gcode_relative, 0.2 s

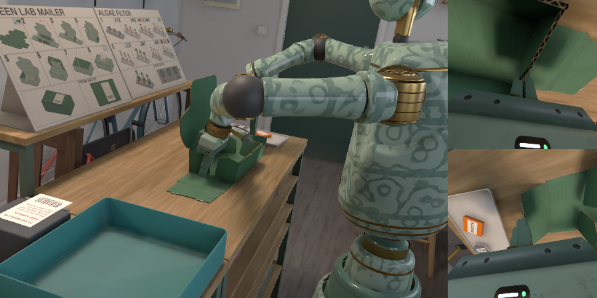R 479 -223 902, -2 -10 -99, 4 99 -10, 0. L 520 118 857, 21 0 -98, 2 100 0, 3. Base. Camera 128 1212 1321, 28 -90 -32, -94 -33 11

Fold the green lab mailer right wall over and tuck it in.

T1 G91 G1 X-0.2 Y-13.9 Z-0.3 A0.8 B0.1 C0.0 S0.0
T2 G91 G1 X0.0 Y0.0 Z0.0 A0.0 B0.0 C0.0 S0.0
